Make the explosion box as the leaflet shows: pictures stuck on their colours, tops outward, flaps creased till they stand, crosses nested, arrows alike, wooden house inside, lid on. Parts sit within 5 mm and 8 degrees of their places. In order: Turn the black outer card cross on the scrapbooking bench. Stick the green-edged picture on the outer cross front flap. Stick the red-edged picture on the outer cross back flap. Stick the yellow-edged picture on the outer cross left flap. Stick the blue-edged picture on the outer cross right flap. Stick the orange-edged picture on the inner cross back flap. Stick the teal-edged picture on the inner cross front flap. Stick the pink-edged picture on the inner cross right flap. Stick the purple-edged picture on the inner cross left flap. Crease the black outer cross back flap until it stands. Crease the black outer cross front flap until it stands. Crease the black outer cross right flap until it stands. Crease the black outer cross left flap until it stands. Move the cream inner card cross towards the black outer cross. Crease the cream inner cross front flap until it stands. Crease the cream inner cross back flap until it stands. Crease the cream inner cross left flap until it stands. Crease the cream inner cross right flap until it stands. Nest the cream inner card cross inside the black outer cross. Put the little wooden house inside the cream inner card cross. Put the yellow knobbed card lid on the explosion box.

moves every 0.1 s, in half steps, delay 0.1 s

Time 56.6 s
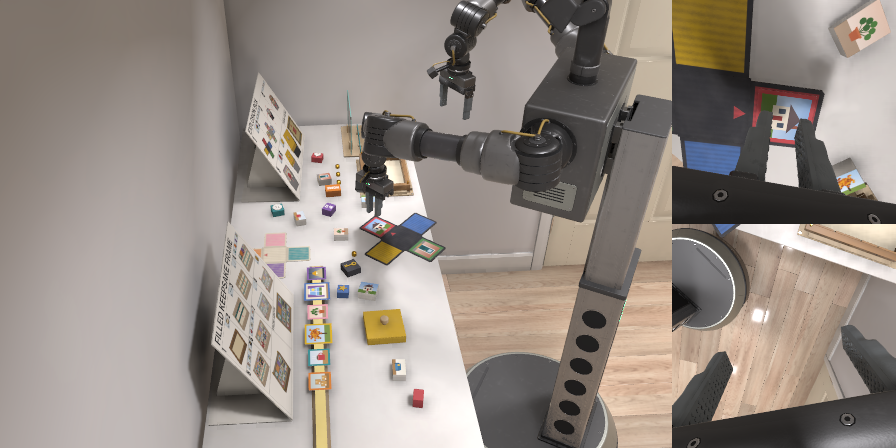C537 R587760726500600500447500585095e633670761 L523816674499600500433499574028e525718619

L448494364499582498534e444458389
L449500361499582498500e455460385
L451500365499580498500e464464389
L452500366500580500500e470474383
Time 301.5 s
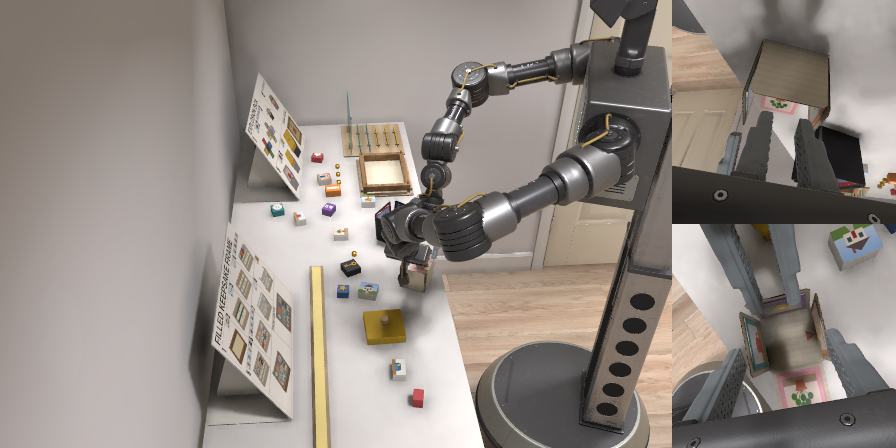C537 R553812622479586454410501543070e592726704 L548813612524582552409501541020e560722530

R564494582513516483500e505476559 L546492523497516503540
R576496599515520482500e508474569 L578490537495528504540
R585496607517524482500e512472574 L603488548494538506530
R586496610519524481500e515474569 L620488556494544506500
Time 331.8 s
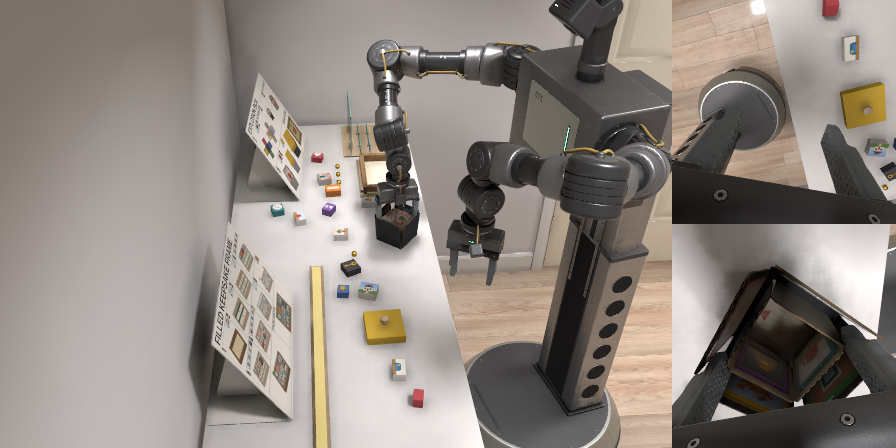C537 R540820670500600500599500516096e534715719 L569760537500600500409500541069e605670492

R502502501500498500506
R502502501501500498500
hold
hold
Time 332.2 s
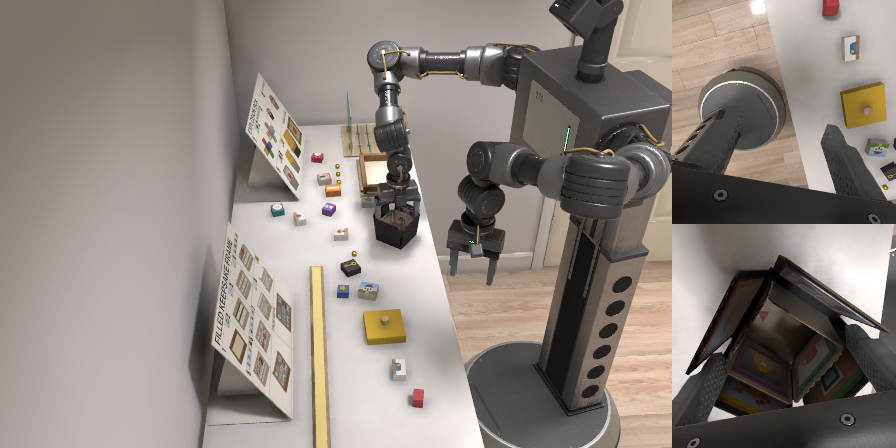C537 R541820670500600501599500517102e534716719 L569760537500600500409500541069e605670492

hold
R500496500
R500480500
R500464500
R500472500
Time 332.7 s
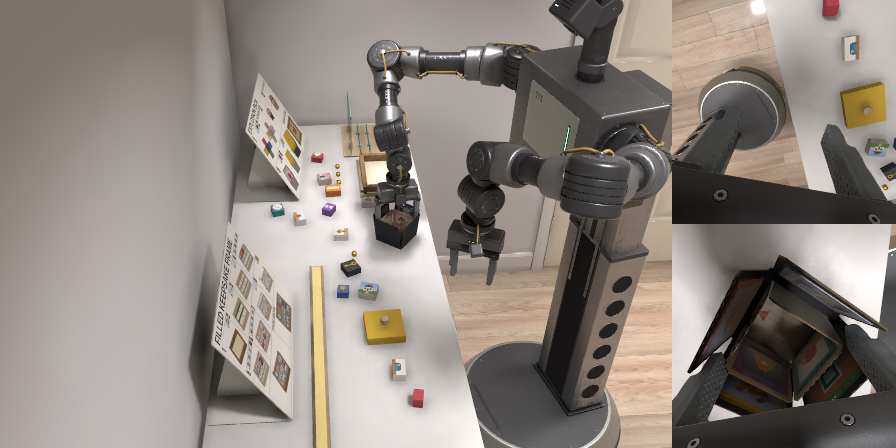C537 R540819670500600501599500517102e534715719 L569760537500600500409500541069e605670492

R500488500500500500460
R500498500500500500460
R500500500500500500460
R500502500500500500460
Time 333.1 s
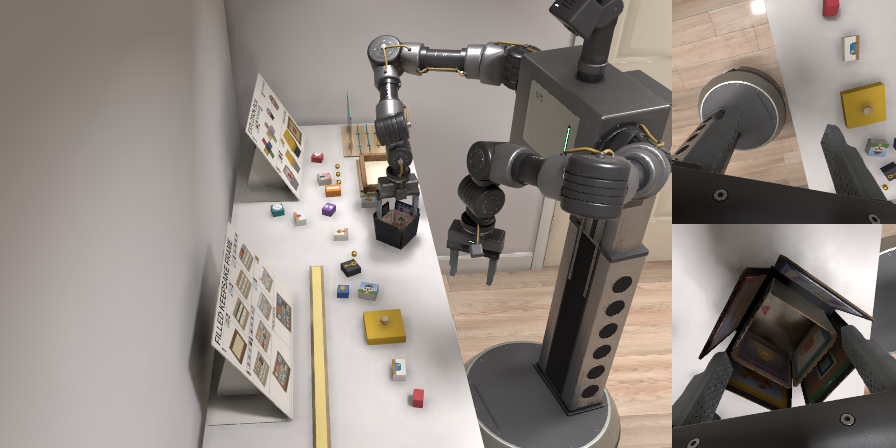C537 R541815670500600500599500517095e534712720 L569760537500600500409500541069e605670492

R500500500500500500472
hold
hold
hold
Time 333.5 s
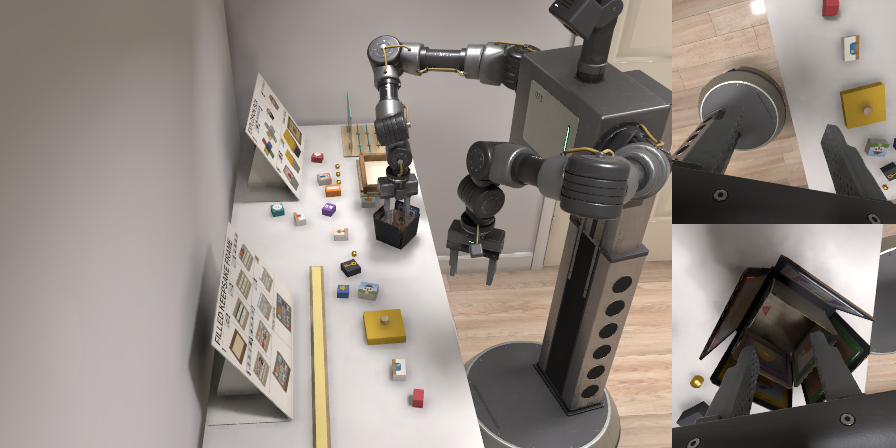C537 R540815670500600500599500517046e534712720 L569760537500600500409500541069e605670492

R500502500
R500514500
R500522500
R502518501
R500506500500500500520
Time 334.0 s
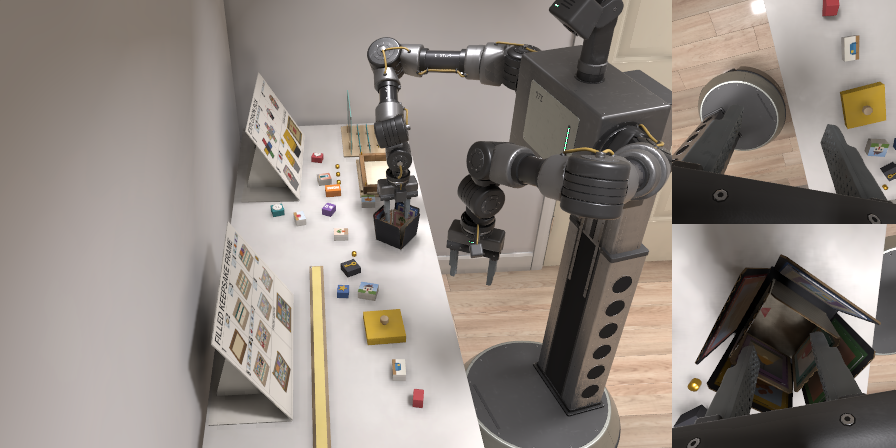C537 R540817670500600500599500517046e534714720 L569760537500600500409500541069e605670492

hold
hold
hold
hold
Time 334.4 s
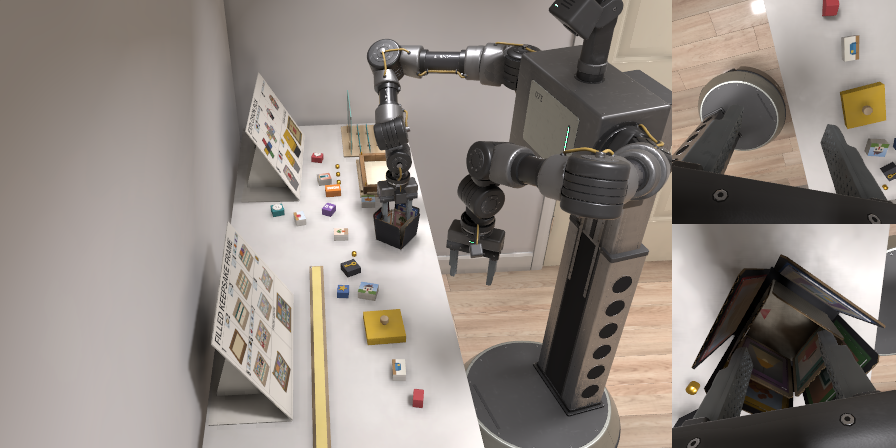C537 R540818670500600500599500517065e534715720 L569760537500600500409500541069e605670492

hold
R502500501500500500495
hold
hold
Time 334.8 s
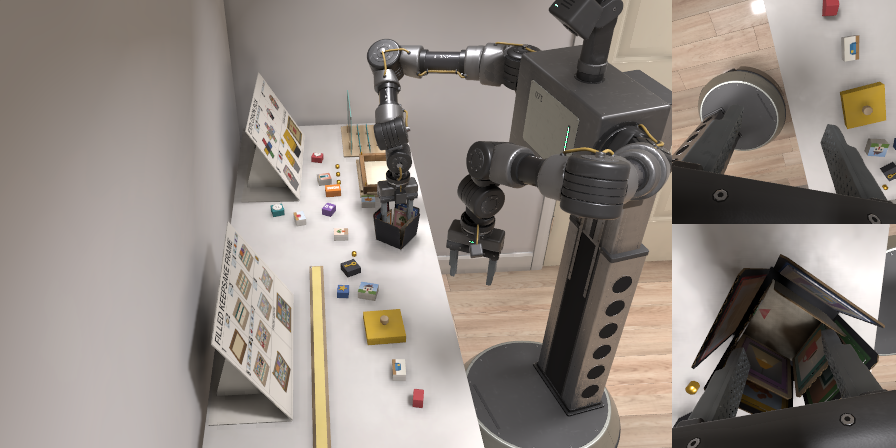C537 R541818670500600500599500517061e534715720 L569760537500600500409500541069e605670492

R500500500
R500498500
R500486500
R500470500
R500456500
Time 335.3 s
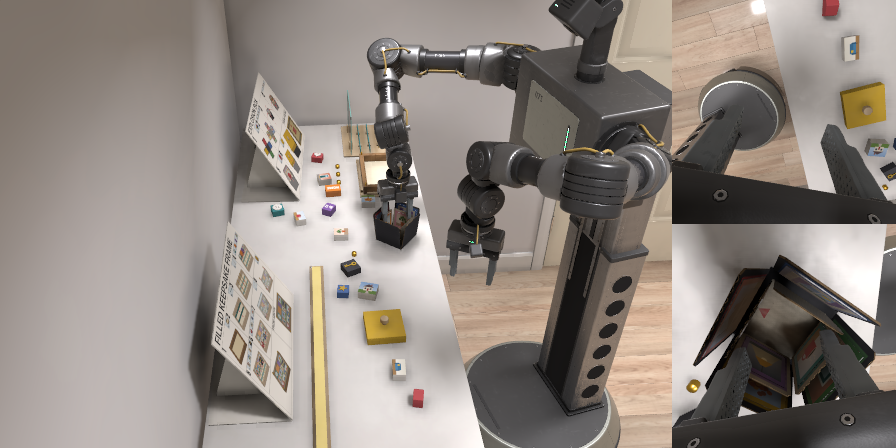C537 R541816670500600501599500517061e534714720 L569760537500600500409500541069e605670492

R500448500500500500540
R500446500500500500540
R500450500500500500540
R500470500500500500538
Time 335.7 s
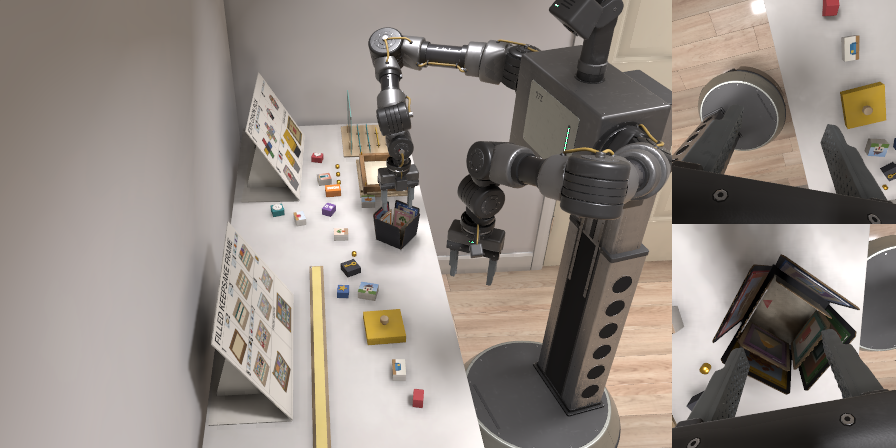C537 R541806670500600500599500517072e535707722 L569760537500600500409500541069e605670492

R500490500
hold
hold
hold
hold
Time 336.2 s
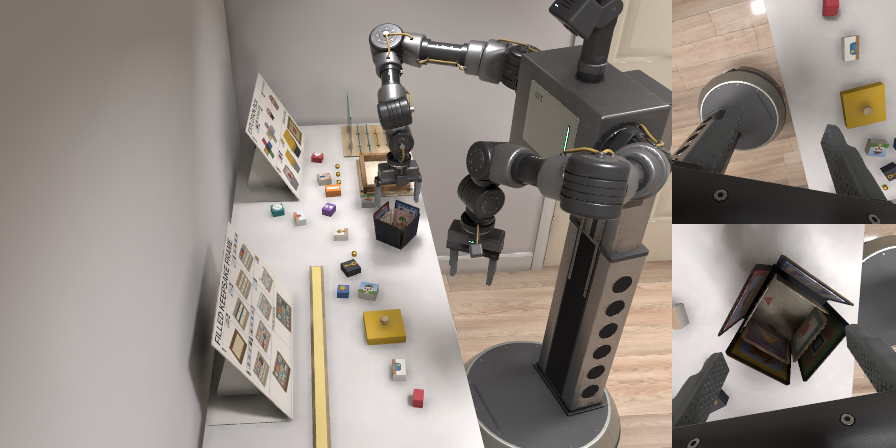C537 R540803670500600500599500517102e535704722 L569760537500600500409500541069e605670492

R497478495 L487514488500506500477
R492452492e500460492 L470528475500514500500
R488424484e502438492 L451548460500522500500
R484404481501500498500e506426493 L438560446500530500500
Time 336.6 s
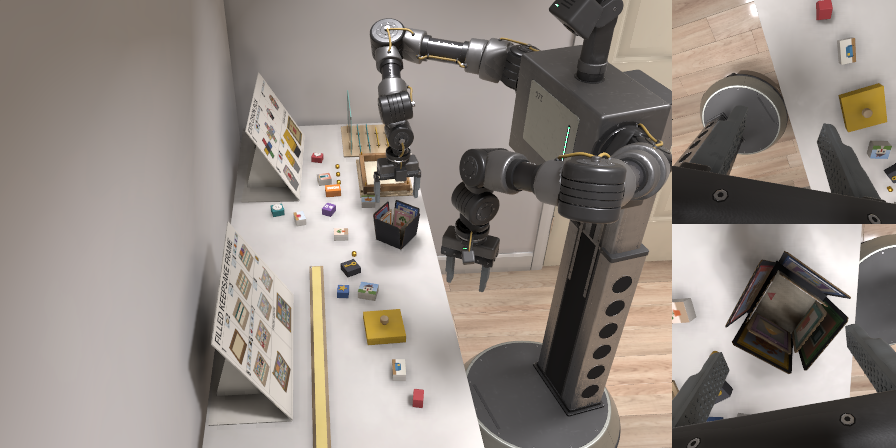C537 R540797669500600500599500517102e535701722 L565763534500600500412500547055e604672491

R483386479e511420491 L426572436500534500500
R482380476e515414490 L422576435499536502500
R483386479e523402485 L428572439499534502500
R486402484e525410486 L436560445499530502500
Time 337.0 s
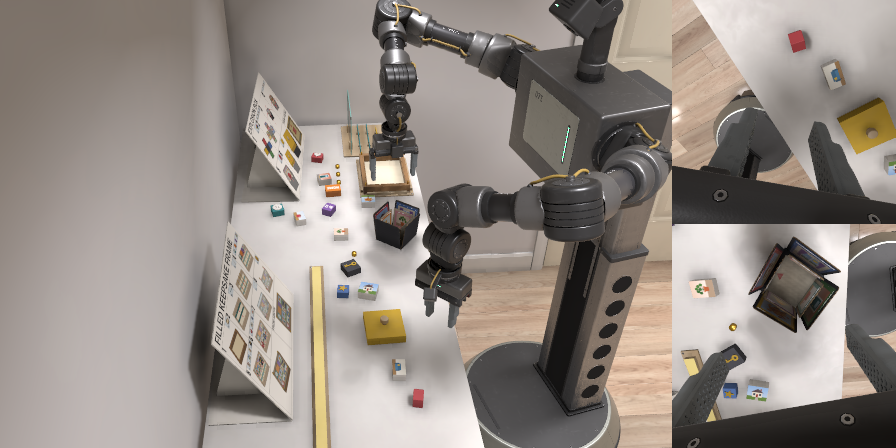C537 R536774664500600500599500517102e537684721 L550778521501600500426501567046e598682492

R489426489 L451546460499524502500
R494450492 L466532472499516502500e484534506
R497474497 L483516487499508502500e494528498
R498492499
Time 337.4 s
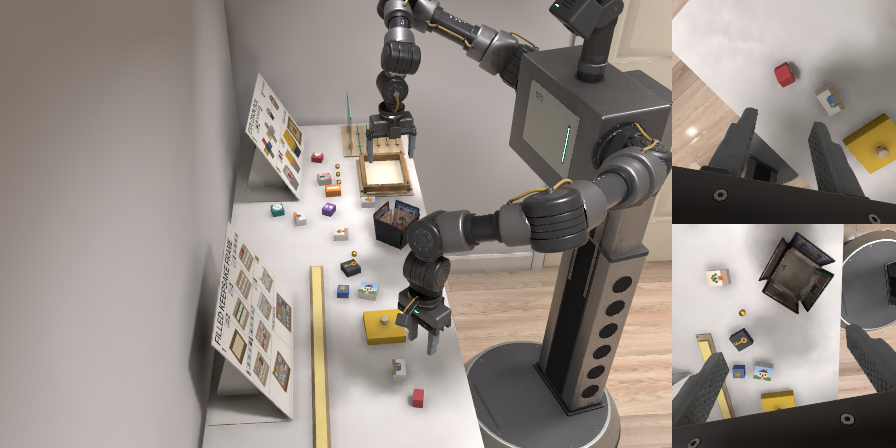C537 R534760662501600500599499517102e541671719 L541787513501600500436500577046e592689495

hold
hold
hold
L500508500500484500500
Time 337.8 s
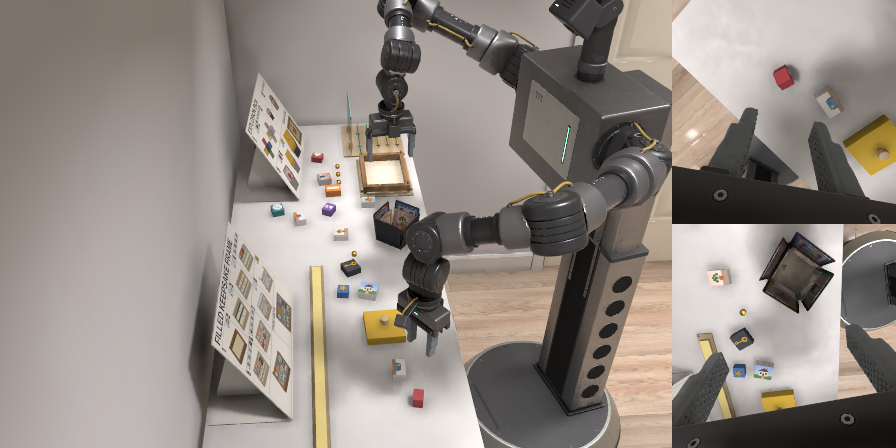C537 R534759662501600500599499517102e541670719 L541787513500600500437500577046e592691494

L499518502500464500500
L501528502500440500500
L504536501500426500500
L504544501500424500500
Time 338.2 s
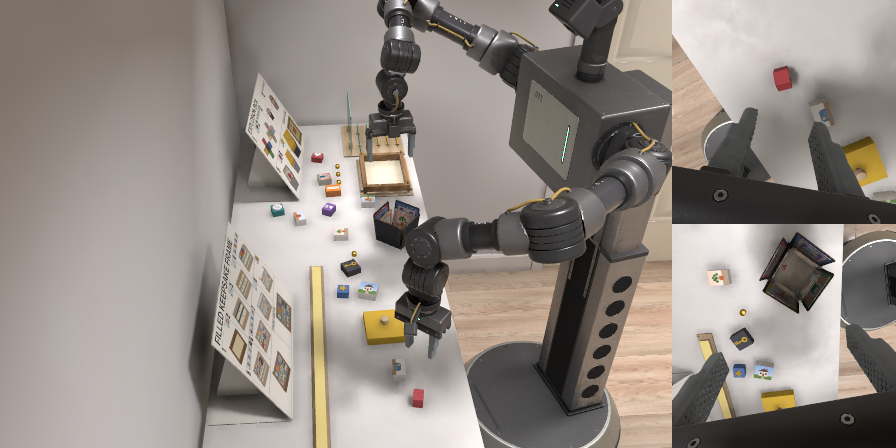C537 R534759662501600500599499517102e541670719 L541791513500600500416500554046e592694494

L501550502499434502500
L501556502498456501500
L501562502500478500500e490538506
L499566502e489536511
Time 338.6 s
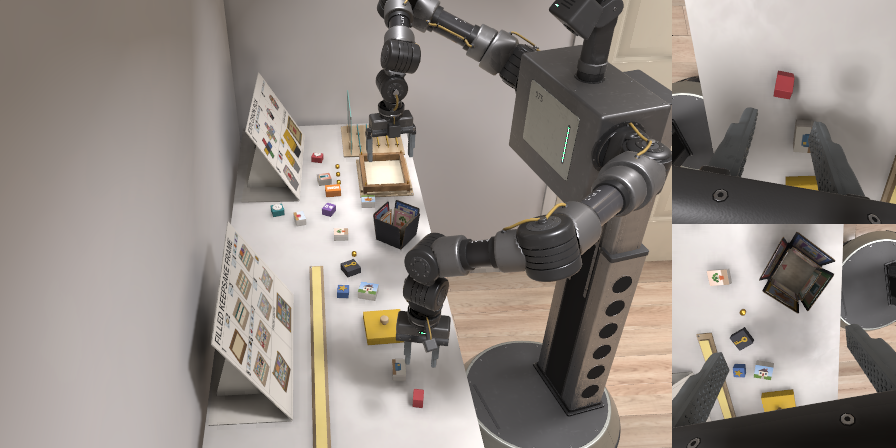C537 R534759662501600500599499517102e541670719 L541802513500600499401500517046e592704494

L500566500
L501568498
L501568498
L500566500
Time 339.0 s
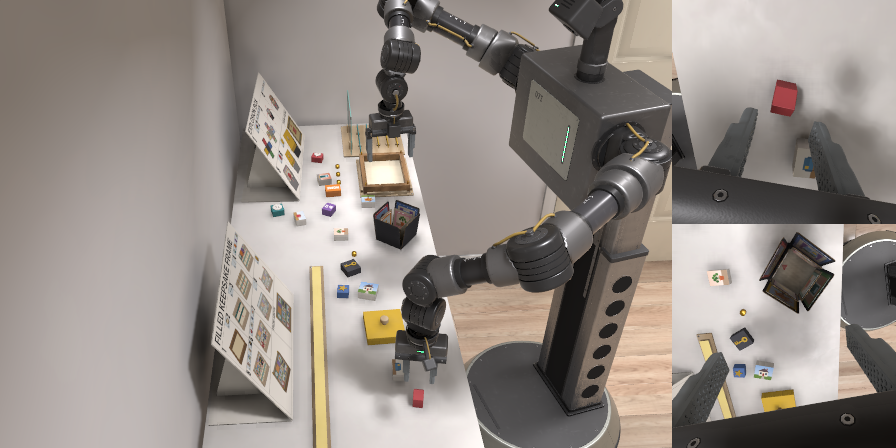C537 R534759662501600500599499517102e541670719 L541817513500600500401500516046e589712496

L500564500
L499556502
L499546502499500502473
L502528501
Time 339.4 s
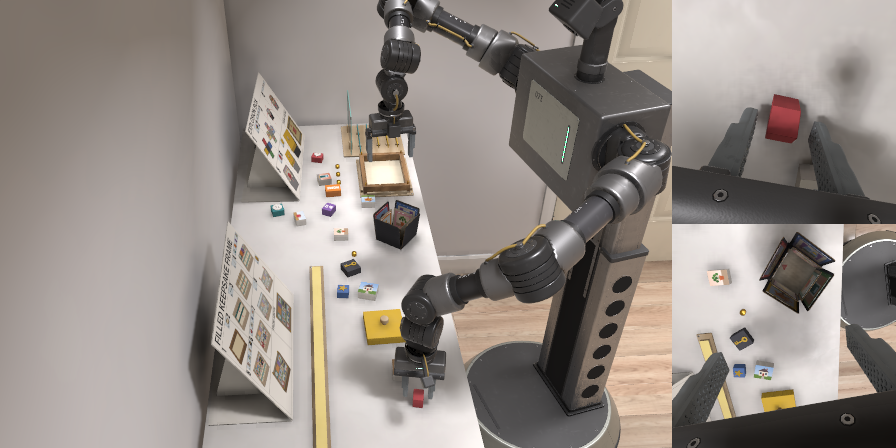C537 R534759662501600500599499517102e541670719 L541829513500600500401500516046e588722499

hold
hold
hold
hold
L500498500500500500493
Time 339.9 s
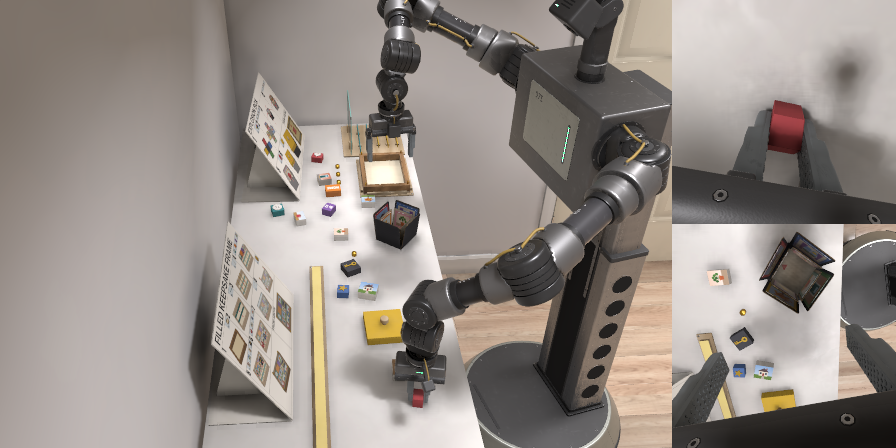C537 R534759662501600500599499517102e541670719 L541832513500600500401500516023e588724500

L500500500500500500504
L500500500
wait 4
L500476500
L500450500
L499418504500506500500
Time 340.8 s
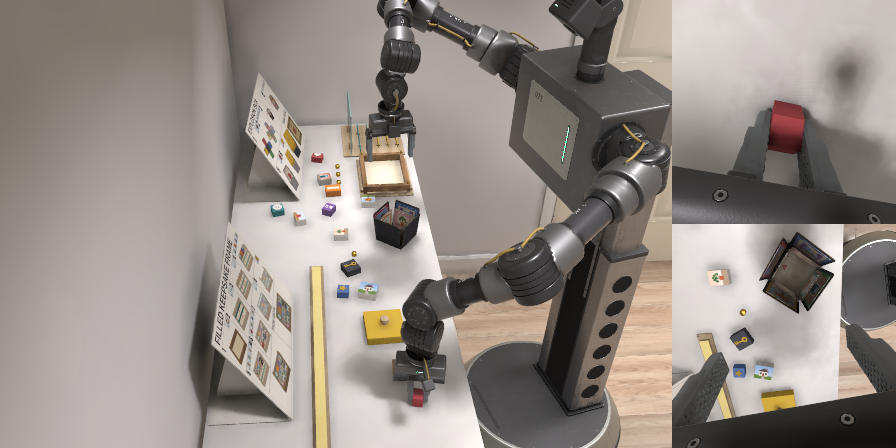C537 R534760662501600500599499517102e541670719 L541830514500600500401500516023e588723499

L498404514501516498500e503428488
L493416540501544498500e483432508
L490444566499572498500
L488470582498588499500
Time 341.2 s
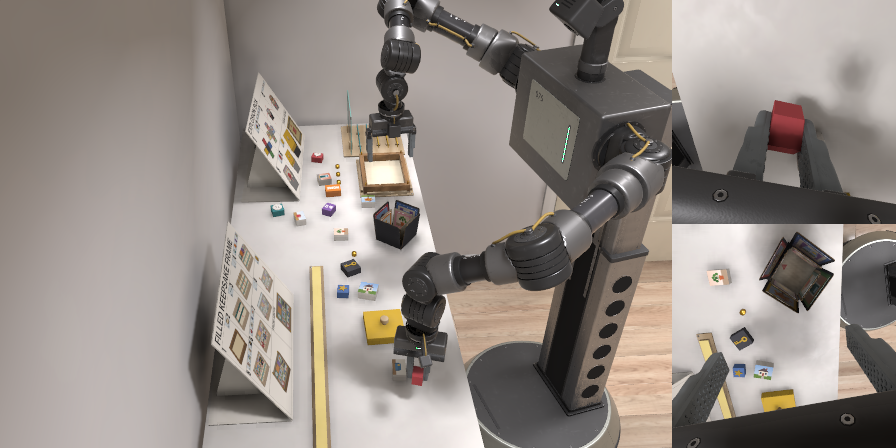C537 R534759662501600500599499517102e541670719 L540813517500600500405500530023e588710497

L486484583500590500500
L487494584500592500500
L488492582500590500500
L488492582502590501500e463474558
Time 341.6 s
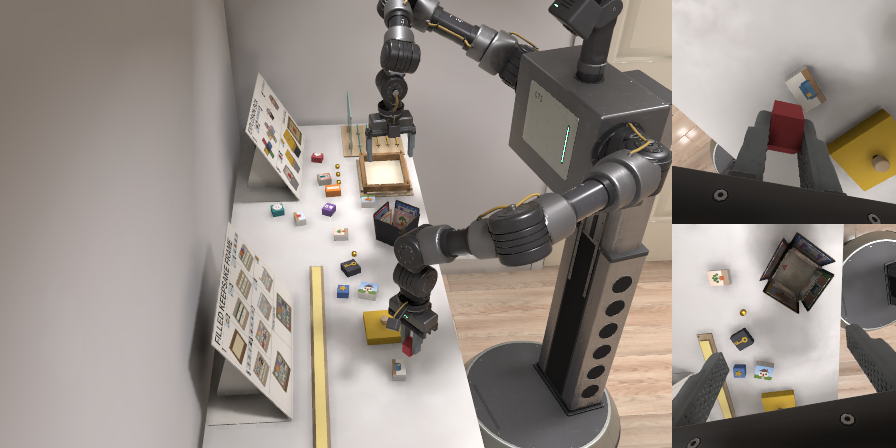C537 R534760662501600500599499517102e542670719 L537808534500600499442500581023e581705506

L488492582502590501500e465474561
L486492583500592500500
L486494581500590500500e470492562
L486492581500590500500e475498560
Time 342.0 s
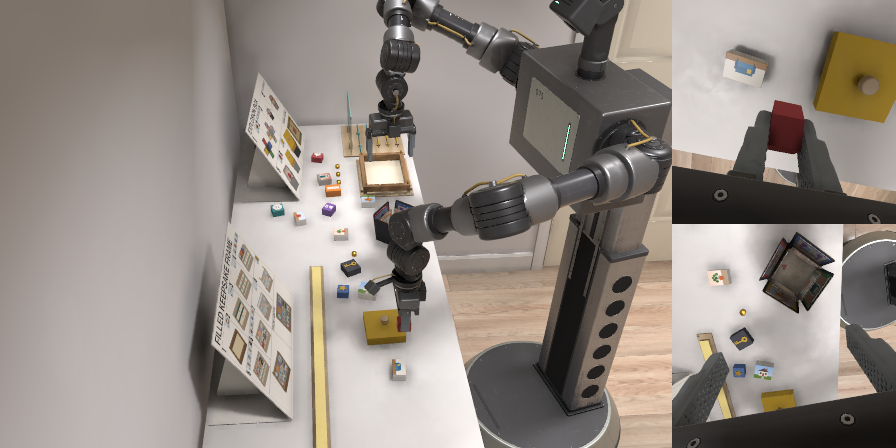C537 R534759662501600500599499517102e541669718 L535807549499600500495500600023e573700519

L488492582500590500500
L488490582500590500500
L488492582500592500500e479492571
L487494584500592500500e482500566
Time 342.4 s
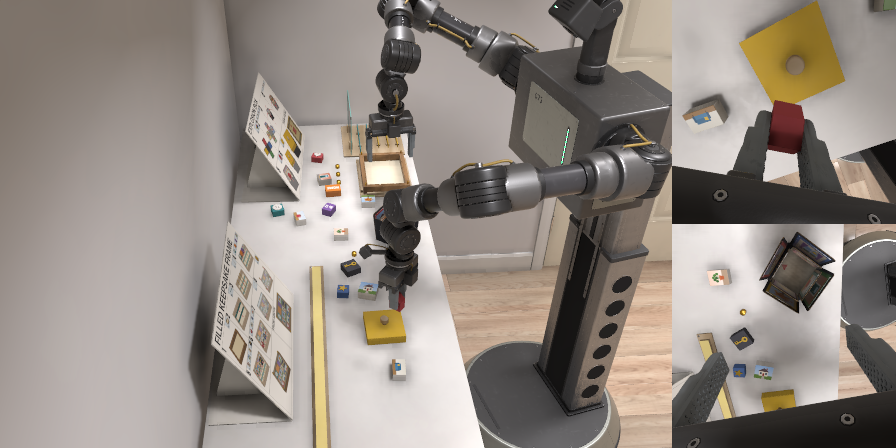C537 R534759662501600500599499517102e542670719 L532806566500600500557500582023e568699533

L486494581502588501500e485498570
L488494573502580501500e489502563
L489492561500570500500e492504552
L494496546500554500500
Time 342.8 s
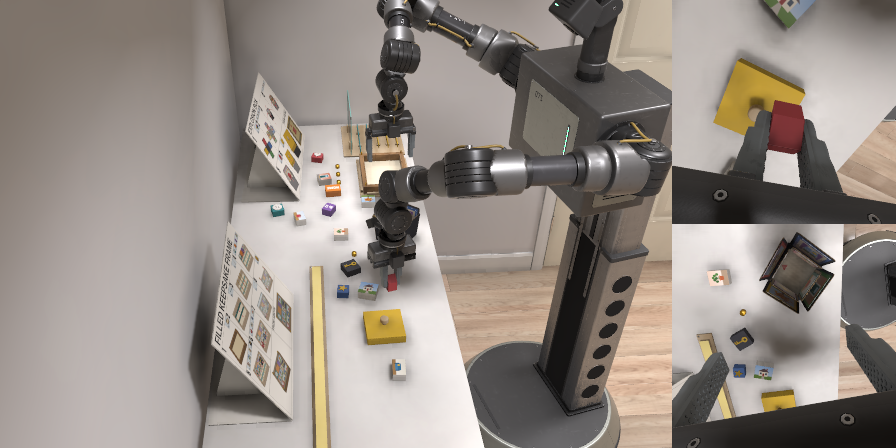C537 R534760662501600500599499517102e541670719 L529804585500600501597500525023e564698547

L495496532500536500500
L498498516500520500500
hold
hold
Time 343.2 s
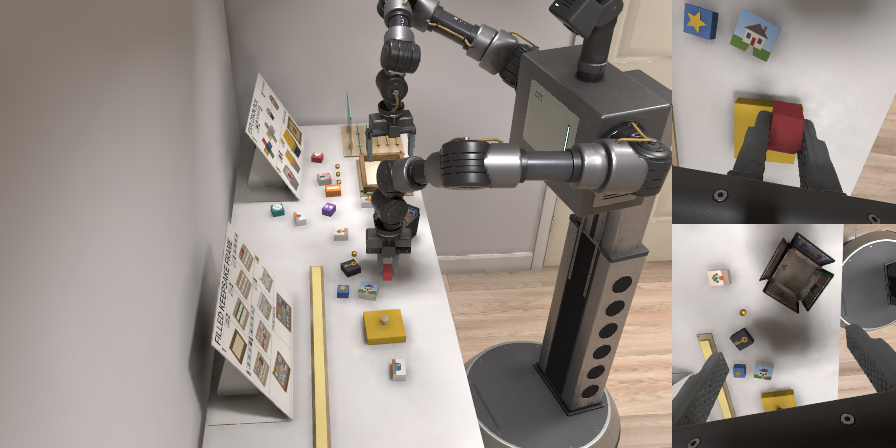C537 R534759662501600500599499517102e541670719 L528803592500600500600500496023e564698555

hold
hold
hold
B499500493
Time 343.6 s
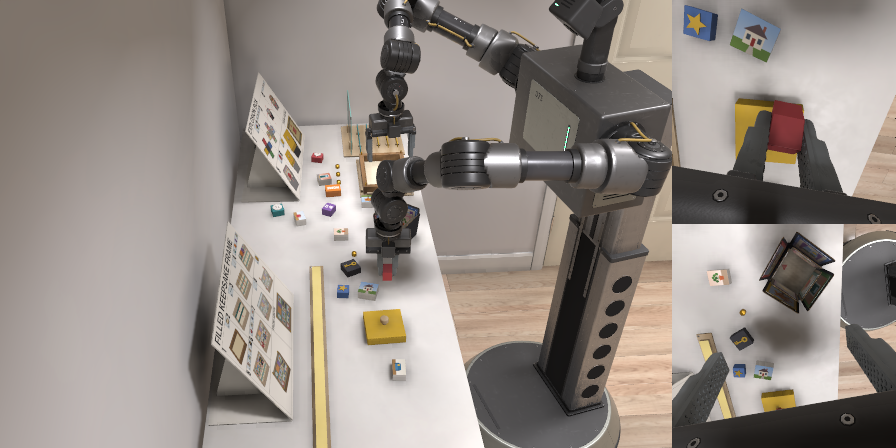C537 R534759662501600500599499517102e541670719 L528803592500600500600500495023e564698555

B497500481
L501500502 B495500466
L502498507 B494500453
R503500507 B492500442
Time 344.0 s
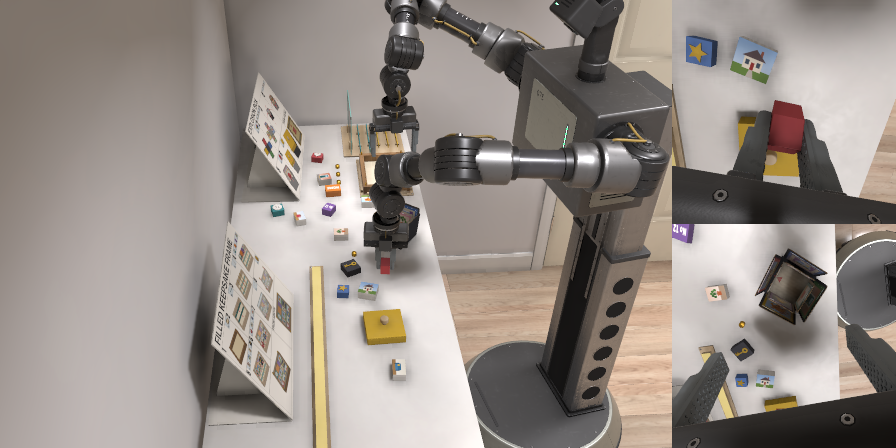C537 R538759670501600501600499510102e547670725 L527804601500600501599500488023e561698560

R503500507 B491501435
B490501429
L502498500 B490501427
B489501426
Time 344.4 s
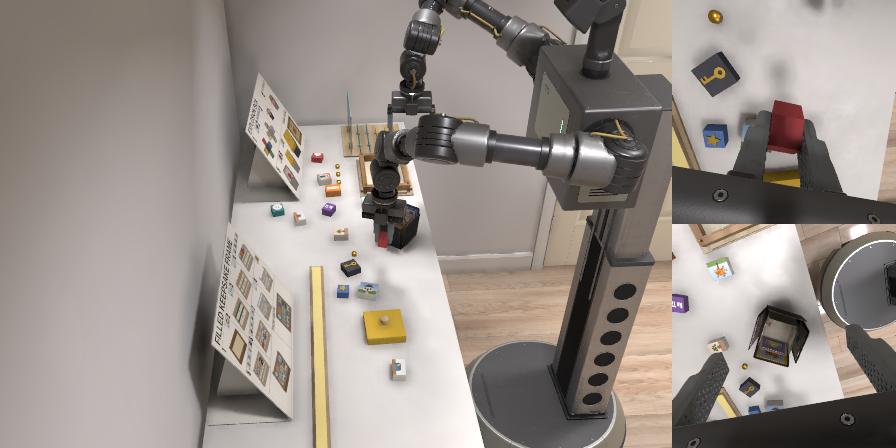C537 R553760695501600500599499489102e572670745 L528803630500600500595500468023e553698581

B490501429
L500500500 B491501433
B491501440
B493500452
